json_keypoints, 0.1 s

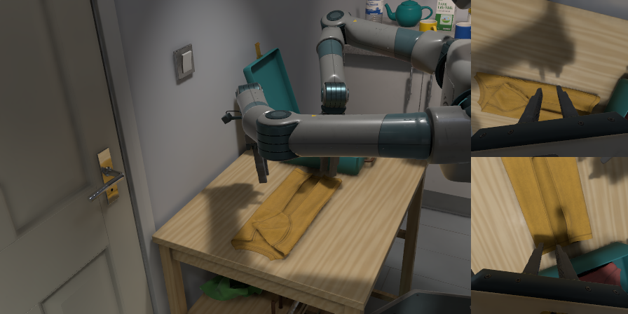R 430 -156 51, 5 0 -100, 73 -68 4, 32. L 616 -39 85, -12 3 -99, 9 -100 -4, 37. Base. Camera 311 1248 858, 26 -85 -47, -96 -25 -7
{"right": {"points": [423.0, -155.3, 171.2, 410.6, -138.0, 50.3, 448.6, -173.2, 52.5]}, "left": {"points": [629.9, -42.2, 204.5, 618.4, -67.3, 84.3, 613.4, -10.4, 86.5]}, "base": [0.0, 0.0, 0.000]}

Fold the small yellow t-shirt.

{"right": {"points": [406.2, -154.2, 174.1, 399.8, -133.0, 53.1, 431.6, -176.4, 55.8]}, "left": {"points": [621.2, -69.4, 202.8, 606.2, -93.8, 82.8, 608.0, -36.6, 84.6]}, "base": [0.2, 0.2, 0.000]}
